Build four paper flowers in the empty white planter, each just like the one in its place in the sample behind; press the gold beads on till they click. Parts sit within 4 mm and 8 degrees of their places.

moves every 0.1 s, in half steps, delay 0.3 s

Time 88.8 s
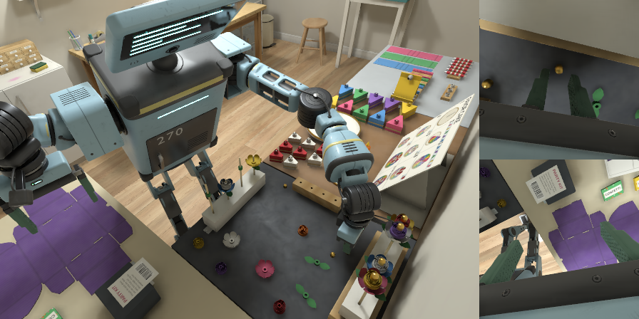C544 R403619336500600500422500437110e331582355 L570697360505600496438500422028e547626434

hold
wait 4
L500516500500502500495
L500532500
L500536500
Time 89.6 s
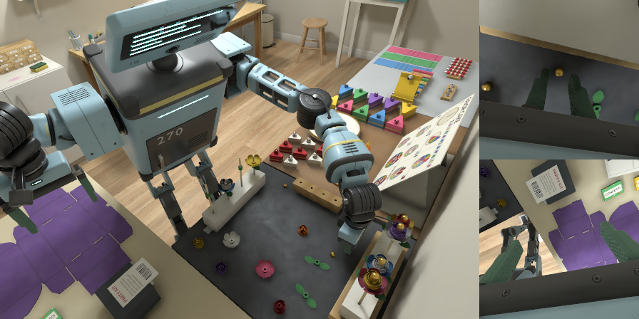C544 R403619336500600500422500437110e331582355 L571697359505600496438500421028e547626434

L498526499
L497516500
hold
hold
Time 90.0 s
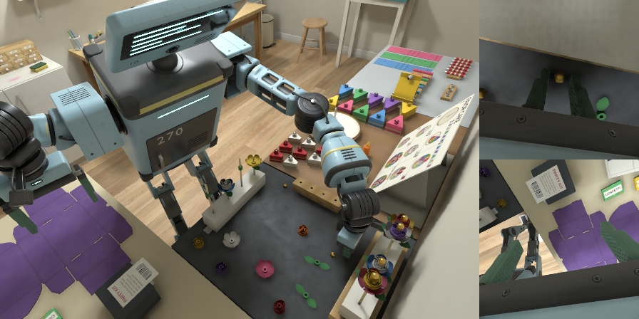C544 R403619336500600500422500437110e331582355 L571703359505600496437500422023e546629433

L502500501500500500477
hold
hold
hold
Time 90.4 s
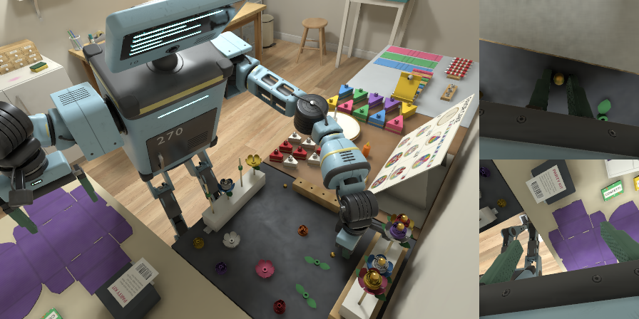C544 R403619336500600500422500437110e331582355 L570705359505600496437500422016e545630433

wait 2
L498484499
L493466499500502500500
L473444504
L450430511500504500500
L433424516500504500500
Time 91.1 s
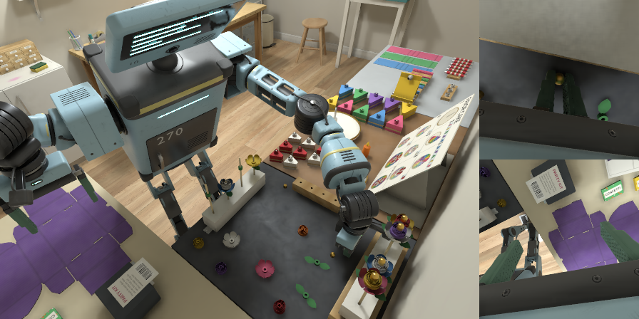C544 R403619336500600500422500437110e331582355 L570704360505600496437500422012e546630433

L421428518e523446526
L417430517502504501500
L417432517502504501500
L417432517502504501500
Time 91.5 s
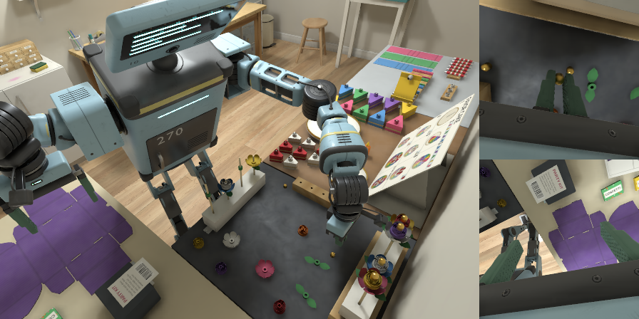C544 R403619336500600500422500437110e331582355 L561689361506600495435500424012e552620439

L417432517500504500500
L415432519499504502500
L417434517500504503500
L426440515502504501500
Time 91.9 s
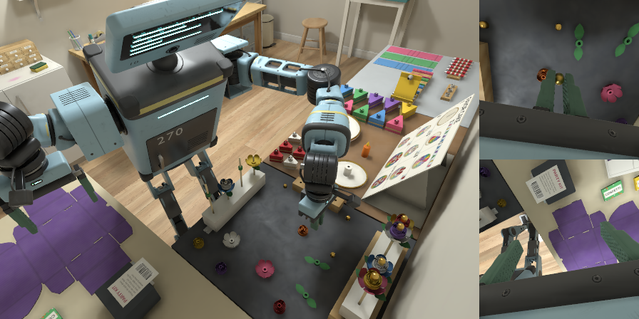C544 R403619336500600500422500437110e331582355 L542674365506600495433500426012e554610442

L439450512
L457466509500502500500
L473480504
L489492501502502501500
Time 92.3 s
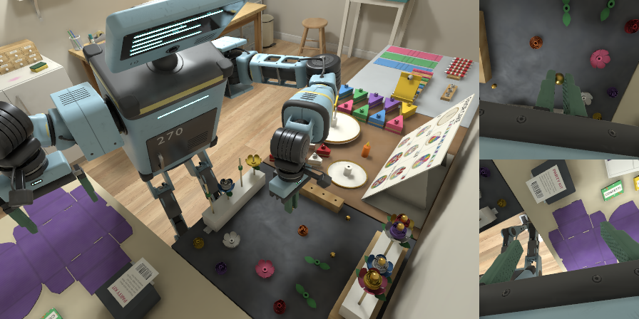C544 R403619336500600500422500437110e331582355 L526661369505600495431500427012e553602442

hold
L500500500
hold
hold
